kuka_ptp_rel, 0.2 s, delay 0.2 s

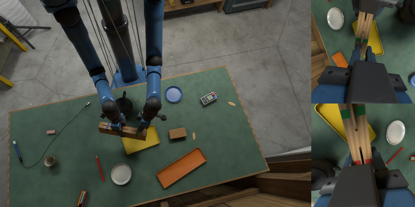R joints -5 16 102 1 -93 -57, 602 -168 148, 41 6 -91, 81 -48 34, 44. L joints -20 37 80 19 -100 -97, 628 -62 217, 15 -39 -91, -81 48 -34, 18. Torso joints 761. Base. Camera 879 -62 1286, -31 11 -94, 34 94 0

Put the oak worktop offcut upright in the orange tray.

R: PTP_REL {A1 0.12, A2 -0.07, A3 0.10, A4 0.09, A5 -0.01, A6 -0.08}
R: GRIP(28.0)
L: PTP_REL {A1 3.33, A2 -0.27, A3 1.84, A4 1.08, A5 -2.33, A6 -2.22}
